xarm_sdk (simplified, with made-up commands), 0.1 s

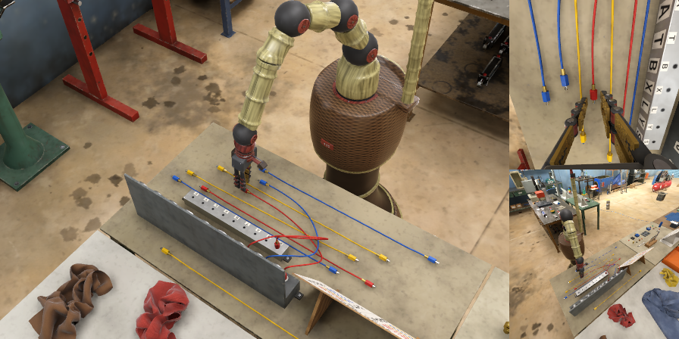R 570 -101 59, 1 -10 -99, 99 15 0, 28. Base. Camera 1509 977 1792, -44 -48 -76, -69 73 -6
arm.set_servo_cartesian([569.6, -100.6, 59.0, -179.8, 5.9, 98.7])
arm.set_gripper_position(179)
base.move(0.0, 0.0, 0.0)

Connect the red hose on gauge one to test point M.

arm.set_servo_cartesian([565.8, -85.1, 39.5, -179.8, 5.9, 98.2])
base.move(0.0, 0.1, 0.0)
